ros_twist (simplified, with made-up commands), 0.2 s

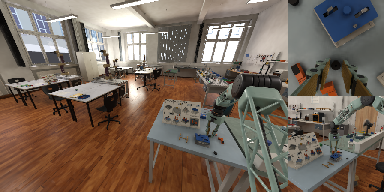R 961 -250 34, 0 0 -100, 74 67 0, 34. Base. Camera 70 231 761, 90 21 -38, 23 -97 0

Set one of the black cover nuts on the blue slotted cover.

twist: {linear: {x: 0.002, y: -0.002, z: -0.006}, angular: {x: 0.00, y: 0.00, z: 0.00}}
gripper: {position: 0.034}
cmd_vel: {linear: {x: 0.000, y: 0.000}, angular: {z: 0.00}}
